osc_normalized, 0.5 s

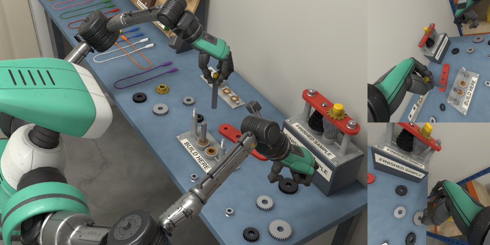R 707 -282 134, -1 0 -100, 99 -13 -1, 24, tips 17 20 107, 16 74 107, 6 44 74, -10 40 66, -21 39 60. L 627 22 231, 6 -2 -100, -91 41 -6, 6, tips 15 -35 124, 22 -54 125, 4 -58 125, -12 -51 122, -28 -53 109. Base. Camera 230 -916 1001, 23 70 -67, 95 -31 1

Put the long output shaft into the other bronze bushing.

[0.000, 0.000, 0.000, 0.000, 0.000, 0.000, 0.50, 0.000, 0.000, 0.000, 0.000, 0.000, 0.000, 0.000, 0.000, 0.000, 0.000, 0.000, 0.000, 0.000, 0.000, 0.000, -0.148, -0.330, -0.402, -0.009, 0.002, -0.055, 1.00, 0.000, 0.000, 0.000, 0.000, 0.000, 0.000, 0.000, 0.000, 0.000, 0.000, 0.000, 0.000, 0.000, 0.000, 0.000, 0.000, 0.000, 0.000]
